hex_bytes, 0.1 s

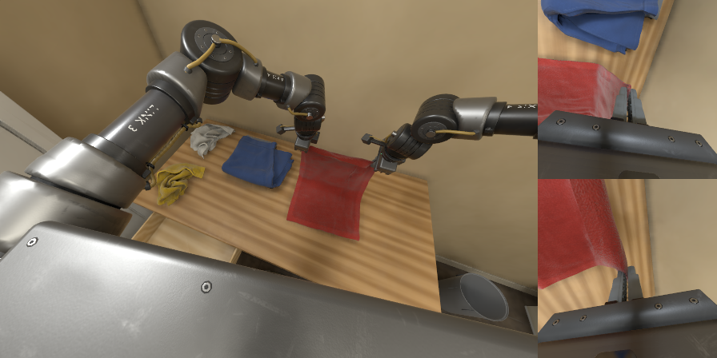R 393 518 417, 15 91 39, 32 -41 85, 5. L 142 517 509, 15 91 39, 33 -42 85, 4. Base. Head 12 56. Camera 1535, 0 83 56, 100 0 0

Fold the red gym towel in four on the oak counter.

7DE7B17E680680C7E4FFF7DB7707D580A8237F2FFF800800800800800
